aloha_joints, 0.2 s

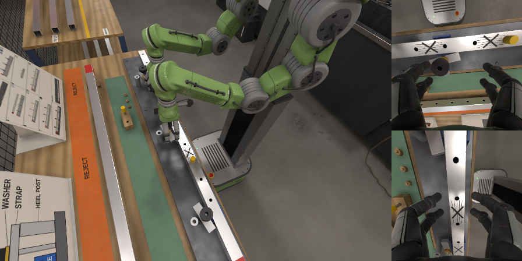R joints -4 -28 49 91 57 -145 -119, 393 -179 98, 0 -1 -100, -100 0 0, 55, tips 19 -36 146, 18 35 146, -18 35 146, -18 -36 146. L joints -16 -18 57 77 116 153 34, 441 96 141, 1 -1 -100, 13 99 0, 100, tips 18 58 146, 18 -59 147, -18 -58 147, -18 58 147. Torso joints 845. Base. Camera 560 504 752, -29 -48 -83, -91 41 8
[-0.271, -0.321, 0.988, 1.342, 2.028, 2.664, 0.595, 0.80, 0.018, 0.058, 0.146, 0.018, -0.059, 0.147, -0.018, -0.058, 0.147, -0.018, 0.058, 0.147, -0.069, -0.490, 0.849, 1.584, 0.995, -2.524, -2.070, 0.44, 0.019, -0.036, 0.146, 0.018, 0.035, 0.146, -0.018, 0.035, 0.146, -0.018, -0.036, 0.146, 0.845, 0.000, 0.000, 0.000]

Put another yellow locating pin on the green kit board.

[-0.151, -0.469, 1.090, 1.338, 2.098, 2.574, 0.137, 0.66, 0.018, 0.051, 0.146, 0.018, -0.048, 0.147, -0.018, -0.046, 0.147, -0.018, 0.046, 0.147, -0.069, -0.489, 0.848, 1.585, 0.994, -2.523, -2.071, 0.44, 0.019, -0.036, 0.146, 0.018, 0.036, 0.146, -0.018, 0.036, 0.146, -0.018, -0.036, 0.146, 0.845, 0.000, 0.000, 0.000]
